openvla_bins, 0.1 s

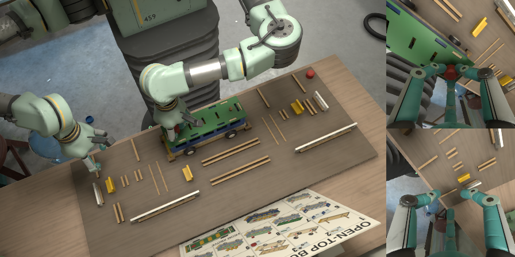R -278 76 826, 9 44 89, -61 74 -30, 46, tips 0 -31 147, 27 16 147, -27 15 146. L -53 0 877, 9 44 89, -2 90 -44, 21, tips 0 18 146, 15 -9 146, -17 -9 146. Base. Camera 914, -9 -44 -89

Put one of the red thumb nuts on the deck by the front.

128 128 128 128 128 128 83 128 128 128 128 128 128 128 128 128 128 128 128 130 147 166 11 128 128 128 128 128 128 128 128 128 128 128 128
